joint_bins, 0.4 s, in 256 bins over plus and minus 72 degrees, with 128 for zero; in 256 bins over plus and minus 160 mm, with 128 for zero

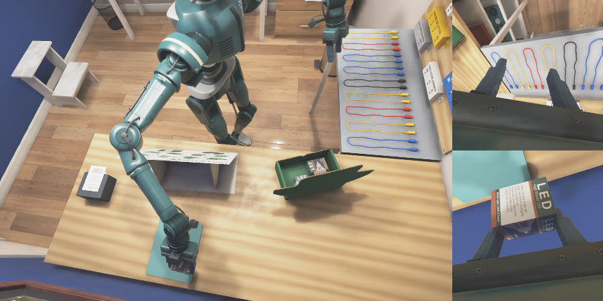R joints 70 91 -93 68 -114 49 -115, 352 -784 141, 18 -53 -83, 95 31 1, 70. L joints 110 57 -109 117 -93 66 -123, 467 201 255, 32 -16 -93, 11 99 -13, 62. Torso joints 486. Base. Camera 552 -628 1035, -30 29 -91, 85 51 -11

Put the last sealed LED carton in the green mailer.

134 126 140 156 113 157 146 149 128 128 128 128 128 128 128 143 128 128 128 128
